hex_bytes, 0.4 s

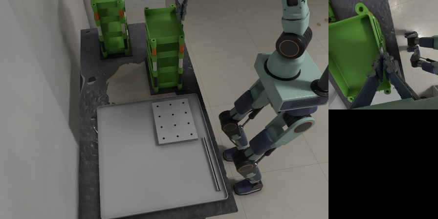R 63 778 1103, 0 100 1, 99 0 16, 3. Base. Camera 1128, -1 80 60, 100 1 0

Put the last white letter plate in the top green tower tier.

8047F77E1800800800CE7800800800
